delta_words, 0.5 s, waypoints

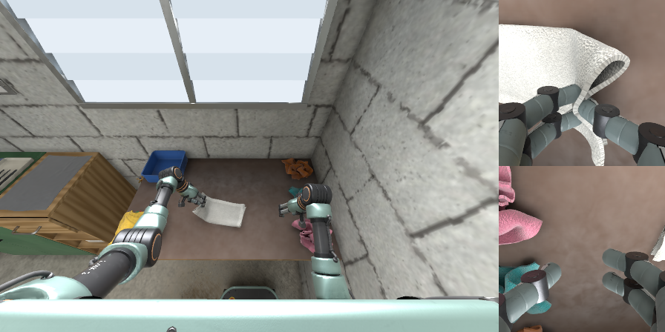R 174 696 310, -17 97 17, -98 -17 -2, 36, tips 0 -27 146, 12 26 146, -12 26 146. L -251 785 400, 34 94 -7, -92 35 16, 0, tips 0 5 141, 12 -8 145, -12 -6 144. Base. Head 0 50. Camera 858, 0 77 64, 100 0 0

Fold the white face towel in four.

R right 0 open 1t500501500i500500500m500500500 L left 29 away 10 tipaway 0t500480488i500521489m500517492 B491471501 E500500
